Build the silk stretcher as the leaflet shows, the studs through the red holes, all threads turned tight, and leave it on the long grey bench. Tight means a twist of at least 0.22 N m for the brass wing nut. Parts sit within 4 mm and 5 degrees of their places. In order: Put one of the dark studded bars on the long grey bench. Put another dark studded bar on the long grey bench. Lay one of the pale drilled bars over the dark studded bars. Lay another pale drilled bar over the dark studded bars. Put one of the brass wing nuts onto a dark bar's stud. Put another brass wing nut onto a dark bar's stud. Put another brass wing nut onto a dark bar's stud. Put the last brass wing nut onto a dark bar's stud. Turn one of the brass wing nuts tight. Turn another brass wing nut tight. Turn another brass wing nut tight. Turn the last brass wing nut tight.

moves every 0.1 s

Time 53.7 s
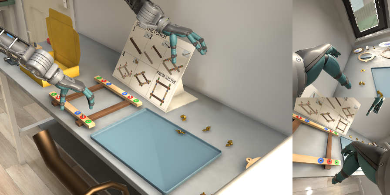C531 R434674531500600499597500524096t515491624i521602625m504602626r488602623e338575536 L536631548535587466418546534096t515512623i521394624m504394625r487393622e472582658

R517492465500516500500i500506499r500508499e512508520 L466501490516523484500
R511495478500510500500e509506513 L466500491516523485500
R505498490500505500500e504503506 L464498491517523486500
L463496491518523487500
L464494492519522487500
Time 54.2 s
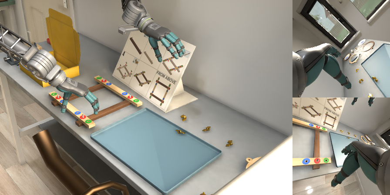C531 R438672523500600500599500510096t515487623i521605624m504606625r488606622e342578542 L518630544547585477455546577096t515512623i521394624m504394625r487393622e478580663

L463493492520521486500
L461491492520519486500
L460490492520517485500
L460488493520515484500e494512488
L459487493520514482500e495515485
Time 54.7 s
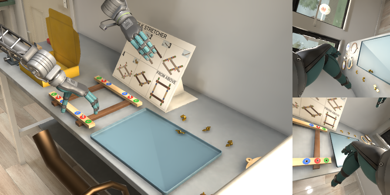C531 R438672523500600500599500511096t515487623i521605624m504606625r488606622e342578542 L497624541565576490492520598096t515512623i521394624m504394625r487393622e477583660

L460486494517511481500e485511484
L461487495514508482500
L470489497510506486500
L482492498506504490500
L492496499
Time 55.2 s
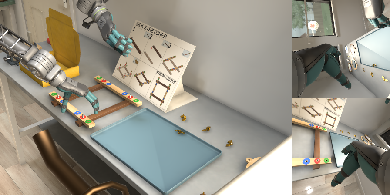C531 R438672523500600500599500511096t515487623i521605624m504606625r488606622e342578542 L483618539582558494507500600096t515512623i521394624m504394625r487393622e468585654

hold
L500500500500500500500
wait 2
Li499500500m500507500r500502500
Li497500500m500533494r500520501
Li495500500m501555473r501551487
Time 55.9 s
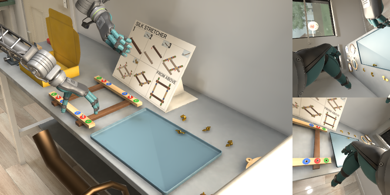C531 R438672523500600500599500511096t515487623i521605624m504606625r488606622e342578542 L482617539582557494507500600096t515512623i520394624m504407625r487400622e468585653

Li495500500m502549457r502561457
Lm502526462r502540448
Lr502514464
Lm500502493
Lm500501494r500500494
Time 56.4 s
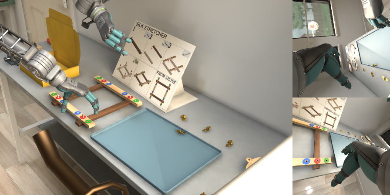C531 R438672523500600500599500511096t515487623i521605624m504606625r488606622e342578542 L482617539582557494507500600072t515512623i515395624m506456579r490461570e468585653

hold
hold
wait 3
Rm500498500
Ri498501499m500481499r500490501
Ri496501499m500456485r500464495
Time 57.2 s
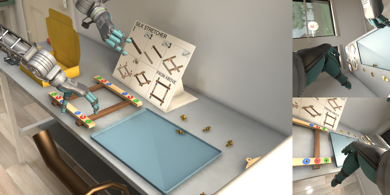C531 R438672523500600500599500511096t515487623i520605625m504600625r488604622e342578542 L483617539582557494507500600072t515512623i515395624m506457574r490460566e468585653

Ri495501499m501445462r501440471
Rm502460457r502449447
Rm502484470r502475453
hold
Rm500499494r500500492
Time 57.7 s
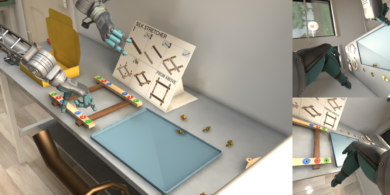C531 R438672523500600500599500511071t515487623i515602625m506544580r490540570e342578542 L483617539582557494507500600072t515512623i515395624m506457574r490460566e468585653

Rm500500496
Rm500500497r500500499
hold
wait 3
B500500502
B500500508
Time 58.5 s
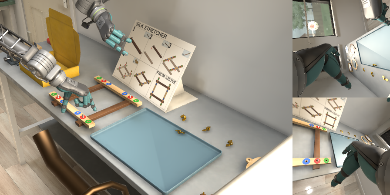C531 R438672523500600500599500511071t515487623i515602625m506544575r490540566e342578542 L483617539582557495507500600072t515512623i515395624m506457574r490460566e468585653

B500500516
B500500524
B500500531
B500500538
B500500545
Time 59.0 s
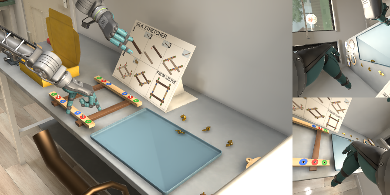C531 R442672522500600500598500520071t515487623i515602625m506544575r490540566e345578532 L485617543582557502497500600072t515512623i515395624m506457574r490460566e460585655

B500500552
B500500558
B500500563
B500500568
B500500572
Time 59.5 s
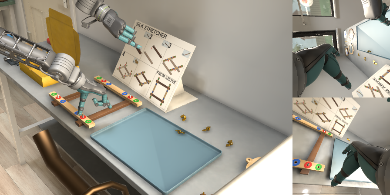C531 R454672523500600500590500544071t515487623i515602625m506544575r490540566e355578511 L490617554579558522473500596072t515512623i515395624m506457574r490460566e440585657

B500500576
B500500580
B500500582
B500500584
B500500585
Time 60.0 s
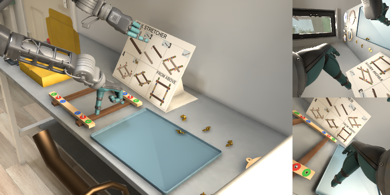C531 R467672528500600500573500568071t515487623i515602625m506544575r490540566e376578488 L492617568569558545445500584072t515512623i515395624m506457574r490460566e414585651

B500500585
B500500585
B500500584
B500500583
B500500580
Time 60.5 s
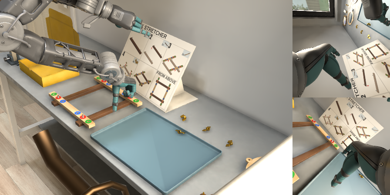C531 R478672537500600500548500588071t515487623i515602625m506544575r490540566e404578470 L490617583551558564422500563072t515512623i515395624m506457574r490460566e390585638

B500500577
B500500573
B500500569
B500500564
B500500559
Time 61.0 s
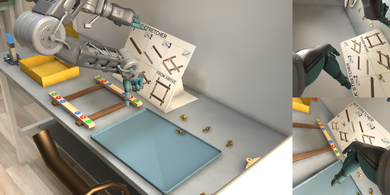C531 R485672546500600500524500597071t515487623i515602625m506544575r490540566e432578463 L485617594533558575409500541072t515512623i515395624m506457574r490460566e374585621

B500500553
B500500547
B500500540
B500500533
B500500525
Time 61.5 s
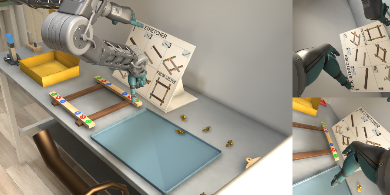C531 R488672553500600500509500600071t515487623i515602625m506544575r490540566e449578462 L481617600522557579404500526072t515512623i515395624m506457574r490460566e366585608

B500500518
B500500510
B500503504
B498513500
B495529499
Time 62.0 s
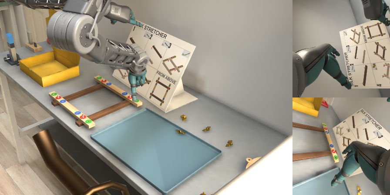C531 R487672556500600500506500600071t515487623i515602625m506544575r490540566e452578464 L478617603519558579403500524072t515512623i515395624m506457574r490460566e363585607

B492543500
B491550500
R499500500 B492547500
B494537500
B496521500
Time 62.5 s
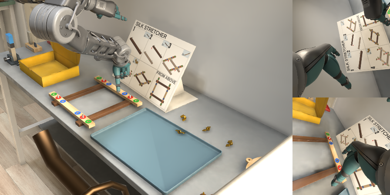C531 R471672574500600500506500600071t515487623i515602625m506544575r490540566e436578481 L462617621519557580403500524072t515512623i515395624m506457574r490460566e348585625

hold
hold
hold
hold
hold
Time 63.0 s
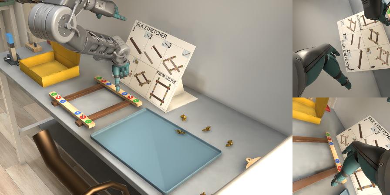C531 R471672574500600500506500600071t515487623i515602625m506544575r490540566e435578482 L462617621520557579403500524072t515512623i515395624m506457574r490460566e347585626

hold
hold
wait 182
R501492500t500506502i500494501 L495507498497500500500t500495502i500510502
R504486498500500498500t500512502i500488501 L488515496493500501500t500488502i500517502
R515490494500498493500t500511501 L477528493487499502500t500488501i500516501e491498526
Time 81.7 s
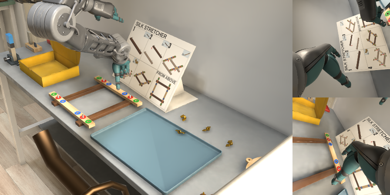C531 R471670574501600500506500600065t515490624i515597626m506544575r490540566e435576482 L461620620519560578403501524065t515509624i515401625m506457574r490460566e345585628

R527499488499497487500t500511500i500495499 L469540491482497502500t500488500i500511500e489498535
R543506484500495481500t500509500i500493499 L464547490479494503500t500491500i500511500e487493530
R551510478500494476500t500511500i500491500 L462549488477492504500t500489500i500511500e488490523
R558512475501494474500t500511500i500490500 L463549488477489506500t500489500i500511500e495497524
R558513476501494474500t500509500i500496500 L463550489477485509500t500491500i500512500e498499517
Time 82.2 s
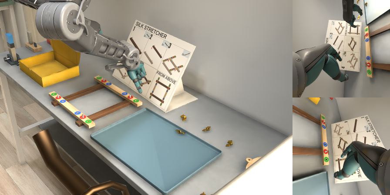C531 R492671566532595501498499600040t515509625i515583626m506544575r490540566e444575476 L443643614510584553401502514036t515491625i515422626m506457574r490460566e340582643

R559514476502494473500t500502500i500497500 L464551490477483513500t500491500i500512500
R558514476502494473500t500502500 L464551489477482517500t500491500i500506500
R557514476503494474500t500502499i500494499m500500499 L465550490476482520500t500490500i500504500
R556513477503494475500t500501500i500500499 L468548491477483520500t500499499i500503499
R546513481503496480500 L475542493481487516500t500492498i501511497m500500499r500500499
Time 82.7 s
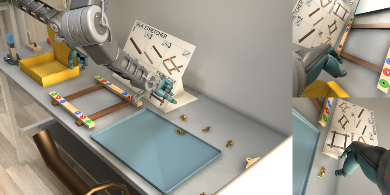C531 R528679552574566512485499599029t515516624i516576625m506544574r490540566e460578475 L421673607469595507406470485015t515476625i515435626m506457574r490460566e341582643

R533512486503497486500 L483534495487492512500t500495500i500501500m500499500r501500500
R517512493502498492500 L491524498493496507500t500497501
R507511498 L498515499t500500501i500496501m500500501r500500501
R500507500 L499507500499500500500t500499500i500498500
hold
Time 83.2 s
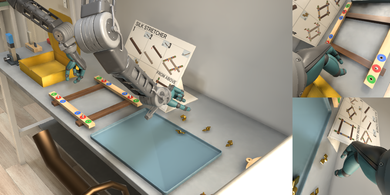C531 R537684548582555516482498598032t515515625i515579625m506544574r490540566e466584479 L416685605458591492411458483011t515472625i516436625m506457574r490460566e344586643

hold
hold
hold
hold
R498507500t500503499i500498500
R497515500t500508499i500493500m500500498r500500498
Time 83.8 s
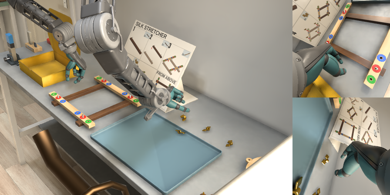C531 R536686548582555516482498598029t515517624i515577625m506544574r490540566e466584479 L416685605459591492411458483010t515471624i516436625m506457574r490460566e344586643

R496521500t500503499i500497500m500499500r500500499
R497523499t500498500i500501500m500500501r500500501
R498521499499500500500r500500501
R500517500
R500510500
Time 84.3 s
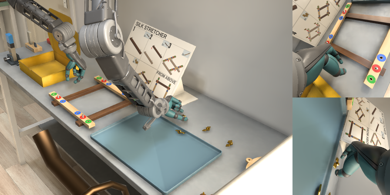C531 R535695548582555516482499598029t515517624i515577625m506544574r490540566e467591486 L416685605459591492411458483010t515471624i516436625m506457574r490460566e344586643

R500504500
hold
hold
R500500500
R500502499
R499505499501500500500t500501500
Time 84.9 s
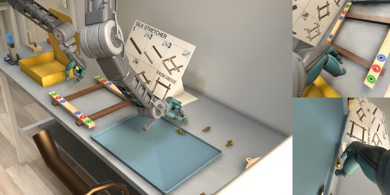C531 R535697548582555516482499598029t515516624i515577625m506544574r490540566e468591487 L416685605459591492411458483010t515471624i516436625m506457574r490460566e344586643

R499505500t500506500i500496500m500500499r500500499
R500504501t500505500m500499500r500500501
R500503500t500504500i500496500r500500501
Rt500504500i499497500m500500501
Ri499496500
Ri500496500
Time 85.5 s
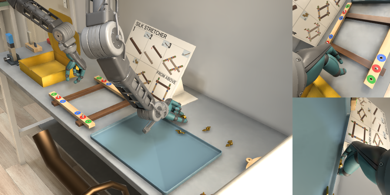C531 R535699548582555516482499598021t513522624i515572625m506543574r490540567e468592488 L416685605459591492411458483010t515471624i516436625m506457574r490460566e344586643

Rt502503500i501497500m500500499r500500499
Rm500500497r500500497
Rt502505499i501496499
Rm500500497r500500497
Rm500500497r500500497
L500500500
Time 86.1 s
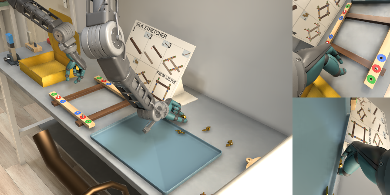C531 R535699548582555516482498598021t514522624i515572625m506543570r490540562e468593488 L416685605459591492411458483010t515471624i516436625m506457574r490460566e344586643

Rt502505500i501495500m500500498r500501498
hold
R500500500m500501498r500501499
R500499500
R500497500
R500490500
R498481500499500502500
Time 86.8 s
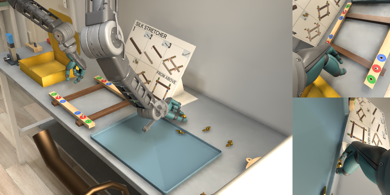C531 R535697548582555516482498598021t515522625i516572626m506544567r490542560e467591487 L416685605459591492411458483010t515471624i516436625m506457574r490460566e344586643

R488475503498501509500
R476472506497503518500
R462469511496505528500t499505499i500496499m500499501
R451467514496506535500
R444468516496506538500
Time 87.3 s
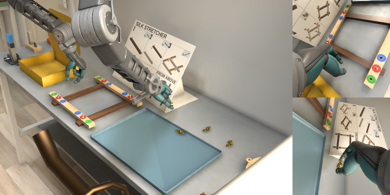C531 R519682551556583507489499599020t514523625i515572625m506544568r490542560e466575473 L416685605459591492411458483010t515471624i516436625m506457574r490460566e344586643

R443472516497506539500
R443477516498506538500
R444481515499507537500e531486496
R443486514500507535500e525493500
R443489514501507533500
